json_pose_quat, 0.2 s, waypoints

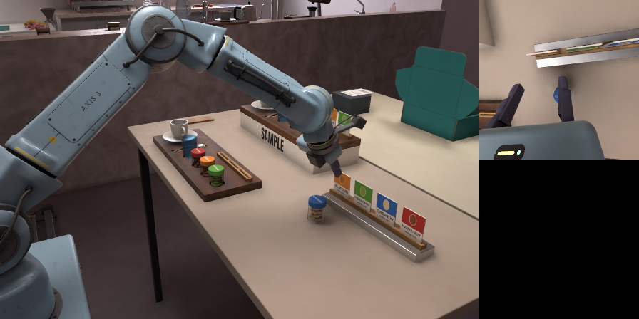R 752 26 123, 50 7 -86, 14 -99 -1, 59. Base. Camera 178 -633 542, 40 81 -42, 89 -45 0
{"arm": {"position": [0.752, 0.026, 0.123], "rotation": [0.020, -0.963, -0.065, -0.261], "gripper": 0.059}, "base": [0.000, 0.000, 0.000]}

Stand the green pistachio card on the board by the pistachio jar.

{"arm": {"position": [0.776, -0.019, 0.124], "rotation": [0.013, -0.964, -0.040, -0.262]}}
